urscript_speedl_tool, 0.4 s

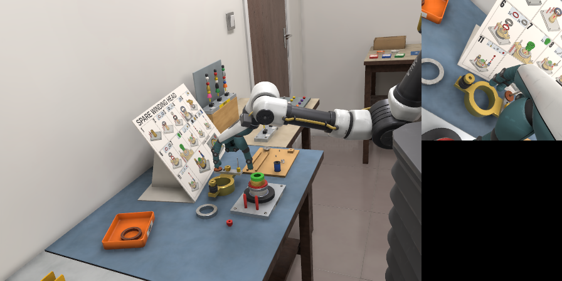R 6 466 966, -1 100 0, -91 -1 42, 87, tips 15 -4 124, 24 97 126, 6 98 126, -10 40 66, -21 39 59. Base. Camera 567, -5 37 93, 99 13 0

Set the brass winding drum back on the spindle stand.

speedl(in_tool([-0.028, 0.110, 0.046, 0.02, 0.01, 0.02]), a=5)
rq_move(25)
set_thumb([0.000, 0.000, 0.000])
set_index([0.000, 0.000, 0.000])
set_middle([0.000, 0.000, 0.000])
set_ring([0.000, 0.000, 0.000])
set_little([0.000, 0.000, 0.000])
set_base([0.000, 0.000, 0.000])
